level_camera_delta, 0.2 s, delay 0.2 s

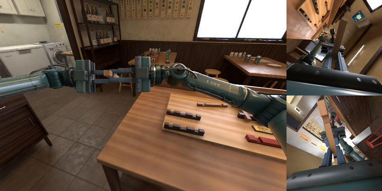R -99 133 350, -100 1 -1, 1 87 -50, 15. L -108 147 374, 100 -1 2, -2 -87 49, 15. Base. Head -13 31. Camera 414, 0 52 86, 100 0 0

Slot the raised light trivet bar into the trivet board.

R500500500500500500515 L500500500500500500485 B500500500 E500500
